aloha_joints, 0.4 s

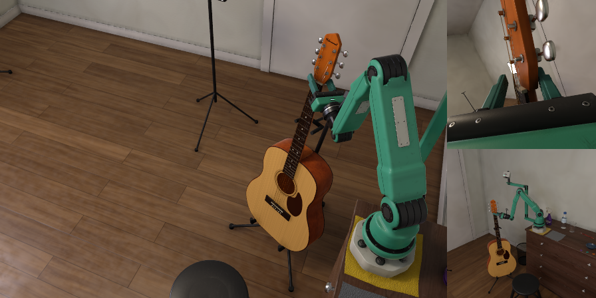R joints 53 37 130 -92 11, 324 -436 1026, 58 -77 26, -76 -63 -18, 51. Camera 181 660 1914, 27 -59 -76, -92 -39 -3
[0.931, 0.646, 2.271, -1.612, 0.193, 0.46]

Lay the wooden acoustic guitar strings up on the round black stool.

[0.772, 0.620, 2.346, -1.719, 0.091, 0.42]
